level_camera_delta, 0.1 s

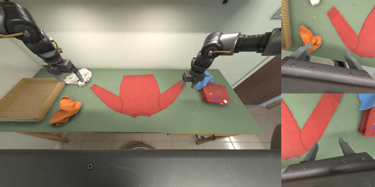R 315 491 408, 0 100 -1, 100 0 4, 68. L -400 393 378, 0 100 0, 100 0 0, 110. Base. Head 0 54. Camera 1415, 0 81 58, 100 0 0

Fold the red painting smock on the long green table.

R474539513501499500489 L500500500 E500500
